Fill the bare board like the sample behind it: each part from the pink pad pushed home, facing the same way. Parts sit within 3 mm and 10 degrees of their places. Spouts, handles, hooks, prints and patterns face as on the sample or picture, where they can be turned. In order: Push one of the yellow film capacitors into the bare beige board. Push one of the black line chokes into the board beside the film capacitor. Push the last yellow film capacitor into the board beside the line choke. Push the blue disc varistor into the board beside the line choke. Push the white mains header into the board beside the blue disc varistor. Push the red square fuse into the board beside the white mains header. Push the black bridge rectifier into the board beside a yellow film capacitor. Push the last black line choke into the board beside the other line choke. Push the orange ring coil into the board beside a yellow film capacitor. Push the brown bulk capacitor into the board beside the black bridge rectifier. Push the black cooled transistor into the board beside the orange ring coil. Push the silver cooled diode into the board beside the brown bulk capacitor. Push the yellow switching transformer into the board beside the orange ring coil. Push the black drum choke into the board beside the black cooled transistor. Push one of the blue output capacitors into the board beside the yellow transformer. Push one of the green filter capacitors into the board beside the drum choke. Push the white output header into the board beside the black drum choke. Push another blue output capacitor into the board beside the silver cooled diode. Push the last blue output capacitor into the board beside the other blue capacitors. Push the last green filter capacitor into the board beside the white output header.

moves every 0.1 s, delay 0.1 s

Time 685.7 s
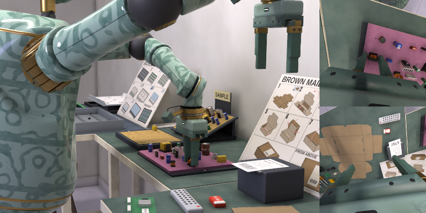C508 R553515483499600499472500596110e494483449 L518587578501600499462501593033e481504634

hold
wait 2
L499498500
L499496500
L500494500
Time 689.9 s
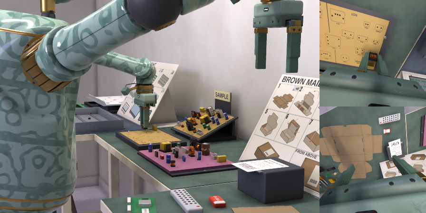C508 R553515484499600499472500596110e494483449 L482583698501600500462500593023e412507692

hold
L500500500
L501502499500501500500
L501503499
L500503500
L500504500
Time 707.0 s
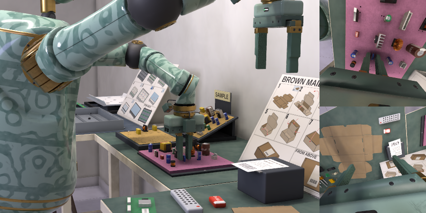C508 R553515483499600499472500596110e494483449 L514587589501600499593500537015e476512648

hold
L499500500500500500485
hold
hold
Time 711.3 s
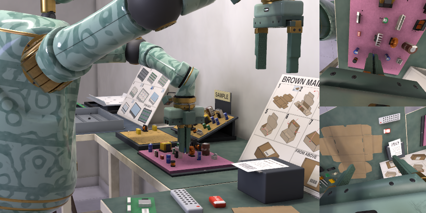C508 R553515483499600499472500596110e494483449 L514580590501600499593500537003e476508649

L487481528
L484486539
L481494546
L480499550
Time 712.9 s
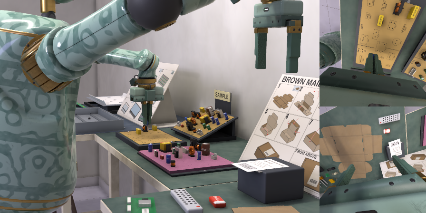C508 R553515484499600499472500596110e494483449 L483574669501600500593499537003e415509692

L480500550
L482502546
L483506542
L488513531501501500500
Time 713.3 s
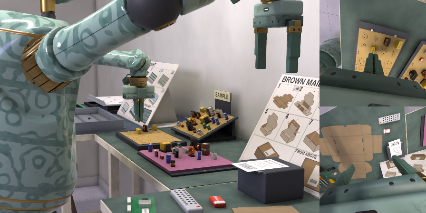C508 R553515484499600499472500596110e494483449 L476575687501600500593499537003e405511693

L492518521
L496517510
L498512503
L499506500
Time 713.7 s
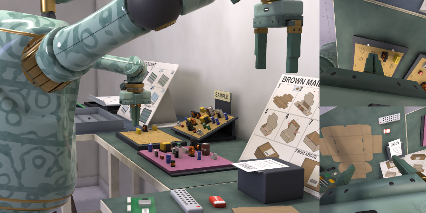C508 R553515484499600499472500596110e494483449 L474582695501600501593499537003e402512693

L500502499
hold
hold
L499501499
L499503499499500500500
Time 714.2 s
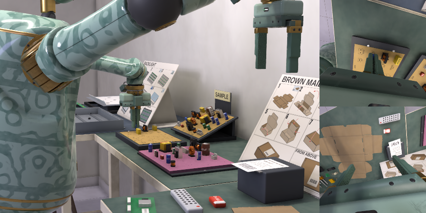C508 R553515484499600499472500596110e494483449 L474583694501600501593498537003e402512693

L500504499
L500504499
L500505500
L500506500
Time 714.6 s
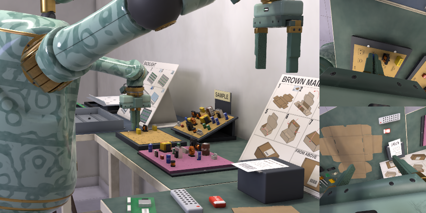C508 R553515484499600499472500596110e494483449 L474585694501600500593499537003e402513693

L500507500
L500508500
L500506500500500500500
L500505500
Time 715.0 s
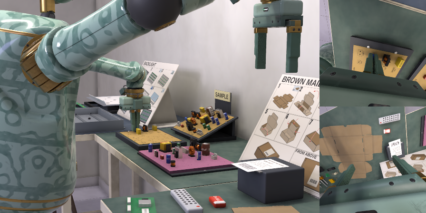C508 R553515483499600499472500596110e494483449 L473586694501600500593499537003e403513693

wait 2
L500508500
L500510500
L500507500
L500502500
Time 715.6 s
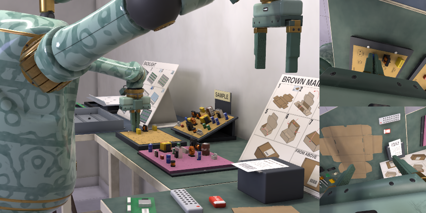C508 R553515483499600500472500596110e494483449 L473586694502600501593498537003e403513693

L500501500
L500500500500500500510
L500500500500500500509
hold
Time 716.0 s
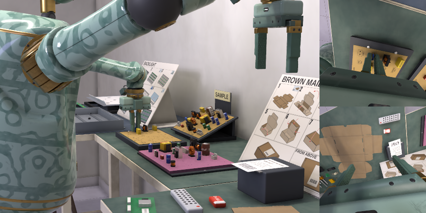C508 R553515483499600499472500596110e494483449 L474586694501600500593499537012e403513693

hold
L500498499
L500493499
L500487499
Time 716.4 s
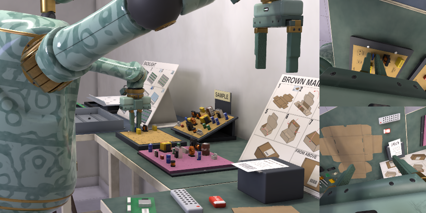C508 R553515483499600499472500596110e494483449 L474586694501600500593499537012e403513693

L501480497
L504476494
L510481484e509491501
L517490474500500500507e519493500
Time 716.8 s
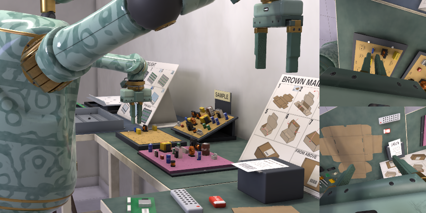C508 R553515484499600499472500596110e494483449 L476577691501600500593499537012e404511693

L523496465e525495500
L526500459
L528499457
L529499456
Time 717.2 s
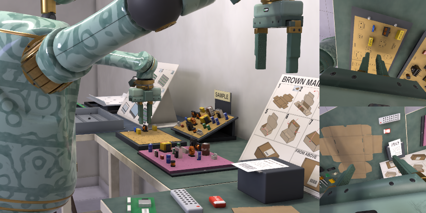C508 R553515484499600499472501596110e494484450 L486576674501600500593499537019e417509692

L529499456
L529500456
L528500457
L528500456
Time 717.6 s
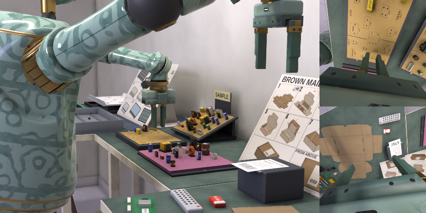C508 R553515484499600499472501596110e494483450 L499576656501600500593499537019e434508687

L528499457
L529499457
L528499457e540495473
L528499456
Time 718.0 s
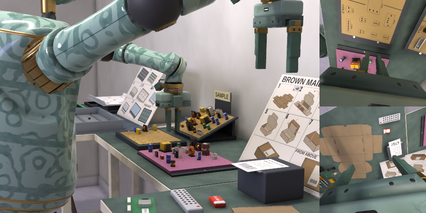C508 R553515484499600499472501596110e494483450 L509576640500600499593500537019e448507681

L529499455500500499500
L528500456
L528499457
L528499457
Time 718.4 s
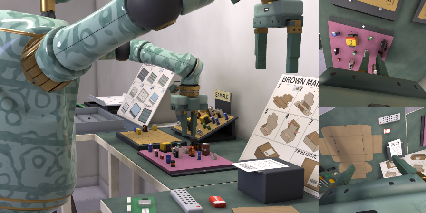C508 R553515484499600499472500596110e494483449 L521576621500600499593500537019e463506667

L528500457
L528503457
L524509463
L519515472
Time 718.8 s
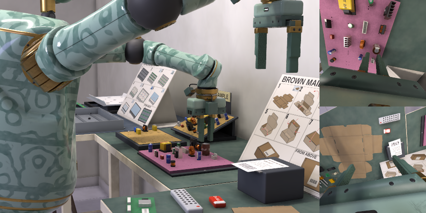C508 R553515483499600499472500596110e494483449 L533577603500600499593500537019e476508650

L511515484
L505512493
L502506499
hold
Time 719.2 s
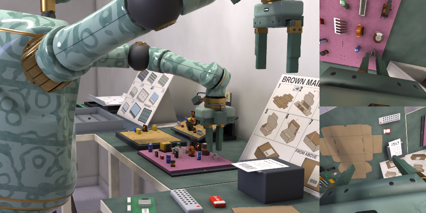C508 R553515483499600499472500596110e494483449 L537583596500600499593500537019e480513639

hold
hold
L499504500
L499508500500501500500
L499510500
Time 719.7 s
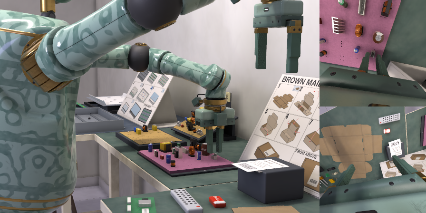C508 R553515483499600499472500596110e494483449 L537584596501600499593500537019e480513639

L500509500
L500506500
L500503500
L499501500
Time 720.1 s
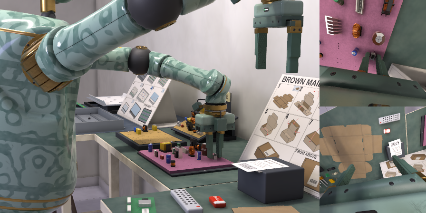C508 R553515483499600499472500596110e494483449 L537588596501600499593500536019e480516638

hold
hold
hold
L500500500500500500480
hold
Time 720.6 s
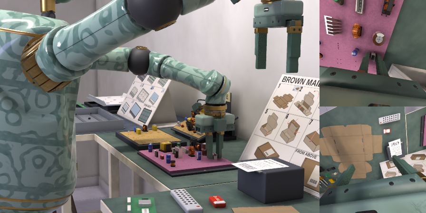C508 R553515483499600499472500596110e494483449 L537588596501600499593500536019e480516639

hold
hold
L500498500
L500496500
L500494500
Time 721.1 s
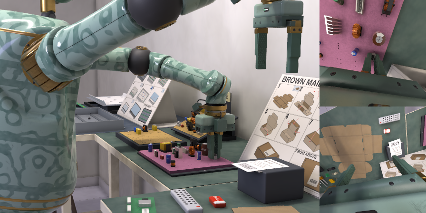C508 R553515484499600499472500596110e494483449 L537588596500600499593500537010e480516638

L500492500
L500491500
hold
hold
L500488500e500489502
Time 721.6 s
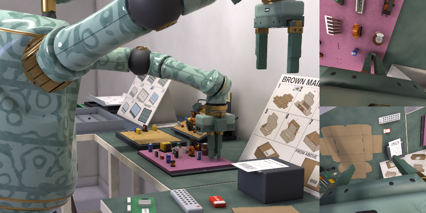C508 R554515484499600499472500596110e494483449 L537588596500600499593501537010e480516639

L500485500
L500483500
L499482500
hold
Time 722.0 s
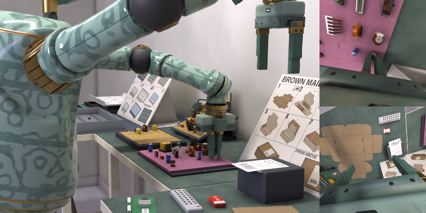C508 R554515484499600499472500596110e494483450 L537588596499600499593501537010e480515639

L500482500
hold
L500481500
hold
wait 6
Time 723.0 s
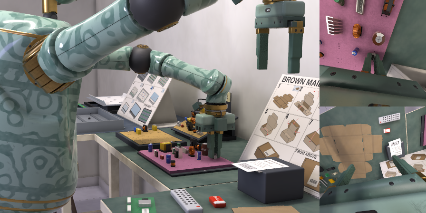C508 R554515484499600499472500596110e494483450 L537587596499600499593501537010e480515639

L500481500
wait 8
L500481500
hold
hold
hold
hold
hold
hold
L500481500
hold
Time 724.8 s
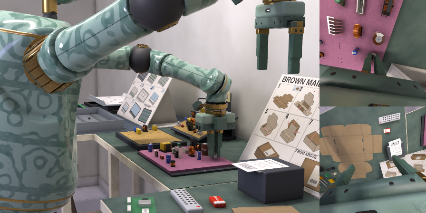C508 R554515484499600499472500596110e494483450 L537587596499600499593501537010e480514639

hold
hold
hold
L500502500
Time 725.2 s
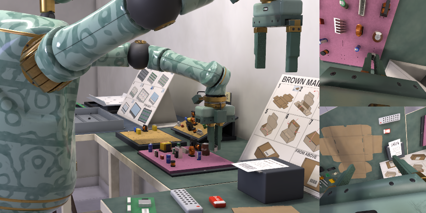C508 R553515483499600499472500596110e494483449 L537582596501600499593499536010e480512639

hold
hold
hold
hold
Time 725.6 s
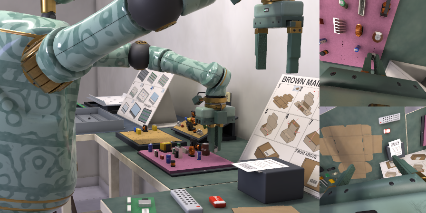C508 R553515483499600499472500596110e494483450 L537582596501600499593500536010e480512639

hold
L499498500
hold
hold
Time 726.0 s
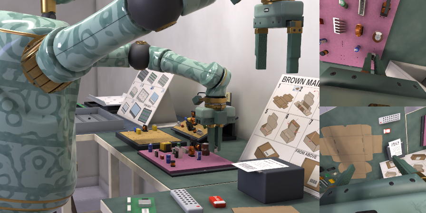C508 R553515483499600499472500596110e494483450 L537582596501600499593500536010e480512639

hold
hold
L497493503
L493487508
L486482518
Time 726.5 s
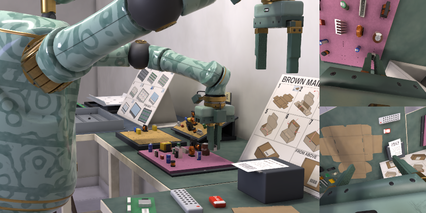C508 R553515483499600499472500596110e494483450 L537581597501600499593500536010e480511640

L478481527
L471487536
L466494543
L465499546
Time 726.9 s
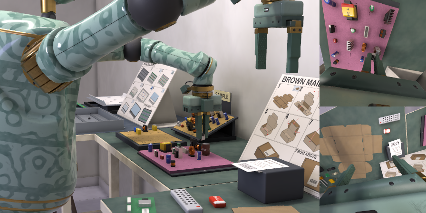C508 R553515483499600499472500596110e494483450 L525575612502600499593499536010e470505659

L465500546
L464500545
L464500545
L464500545
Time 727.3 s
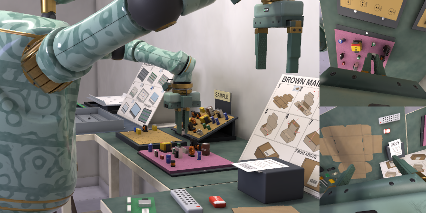C508 R553515483499600499472500596110e494483450 L513575628502600499593499536010e459505672

L465500545e456498529
L465499545
L465500545
L465500545
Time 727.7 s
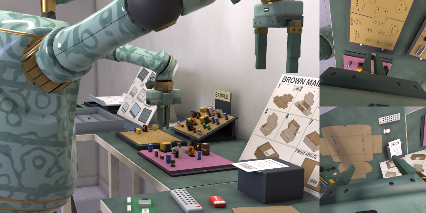C508 R553515483499600499472500596110e494483450 L497575650502600499593499536010e435506687

L464500546500499501500
L464499544
L465500544
L465502544
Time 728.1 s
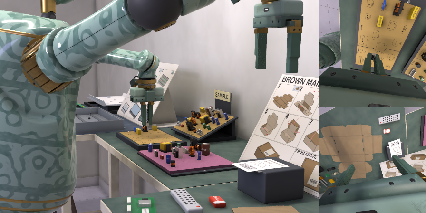C508 R553515484499600499472500596110e494483450 L482575669501600499593499537010e413509692

L465506545
L467513542
L471519537
L479517527
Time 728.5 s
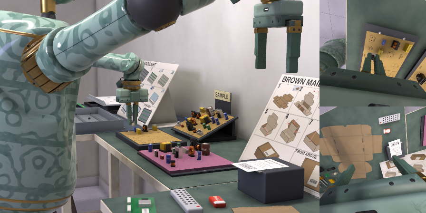C508 R553515484499600499472500596110e494483450 L470578685501600500593499537010e400511693

L487512517
L494506507
L497502502
hold
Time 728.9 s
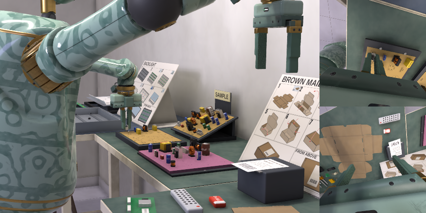C508 R553515483499600499472500596110e494483450 L465583691501600500593499537010e394513692

hold
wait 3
L501499499
hold
hold
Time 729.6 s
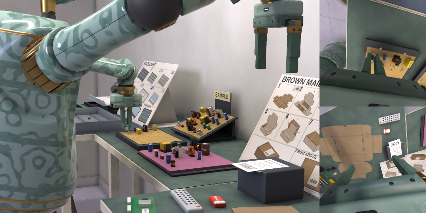C508 R553515484499600499472500596110e494483450 L465583691501600500593499537010e394513692

L499500500
hold
L499501500
L499502500500499500500
L499504499
L499504499
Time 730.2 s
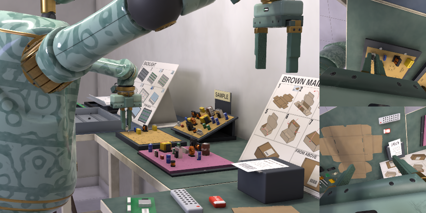C508 R553515484499600499472500596110e494483450 L465584691501600500593499538010e394513692

L500505500
L500506500
L500507501
L500510501
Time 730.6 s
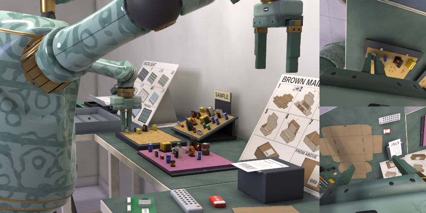C508 R553515483499600499472500596110e494483450 L465585691501600500593499538010e394513692

L500511501
hold
hold
L499514501
L499517501
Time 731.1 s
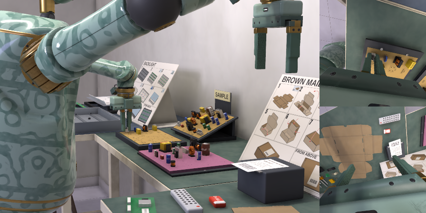C508 R553515483499600500472500596110e494483450 L465585691501600500593499538010e394513692

L500519501
L500521501
hold
hold
L499515501
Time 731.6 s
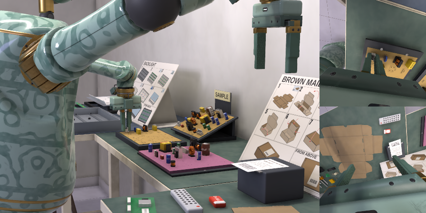C508 R552515483499600500472500596110e494483450 L465585691502600501593498538010e394513692

L499509500
L500503500
L500498500
L500495500
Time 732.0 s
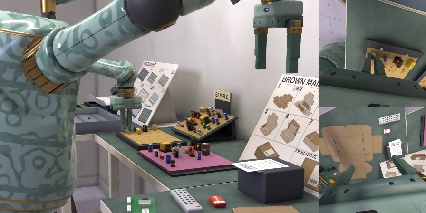C508 R553515483499600499472500596110e494484449 L465585691500600500593499538010e394513692

L500493500
hold
L500497500
L500500500
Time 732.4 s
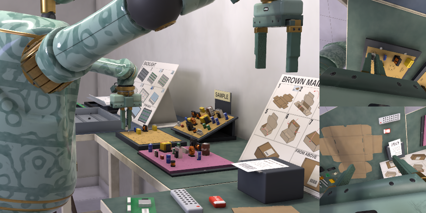C508 R553515483499600499472500596110e494483450 L465583691501600500593499538010e394513692

hold
hold
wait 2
L499501500
hold
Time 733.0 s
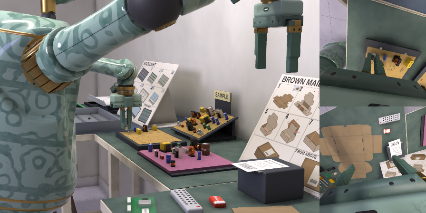C508 R553515484499600499472500596110e494483450 L465583691501600500593499538010e394513692

hold
hold
L500502500
L500504500
L499505500
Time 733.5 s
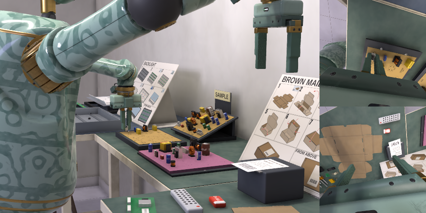C508 R553515484499600499472500596110e494483450 L465584691501600500593499538010e394513692

L499504501
L499505501
L499508501
L499510500
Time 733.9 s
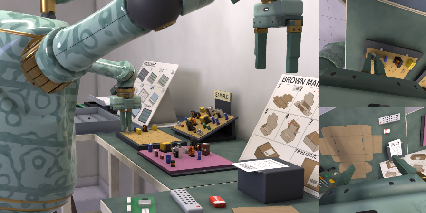C508 R553515483499600499472500596110e494483450 L465585691501600500593499538010e394513692

L499511500
L499511501
hold
hold
L499513501
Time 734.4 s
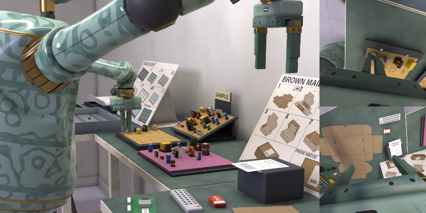C508 R553515483499600500472500596110e494483450 L465586691501600501593499538010e394513692

L499516501
L499517501
L499517501
hold
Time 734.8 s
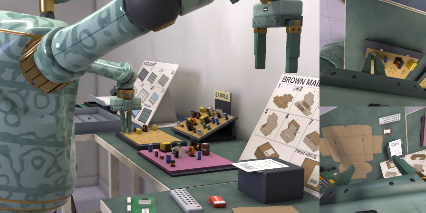C508 R553515483499600500472500596110e494483450 L465586691501600501593498538010e395513692

hold
L499513501
L499508501
L499505501
L499502501
